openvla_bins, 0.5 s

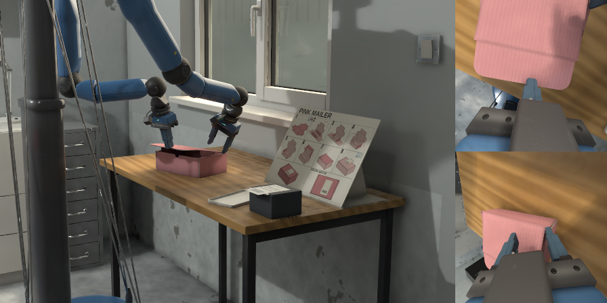R -37 -24 2576, -34 79 51, 80 53 -29, 58. L -215 -26 2477, 17 91 39, 76 12 -63, 0. Base. Camera 1312, 0 -98 -18

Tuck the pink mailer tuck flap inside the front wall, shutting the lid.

128 128 128 128 128 128 162 126 182 135 128 128 128 0 128 128 128
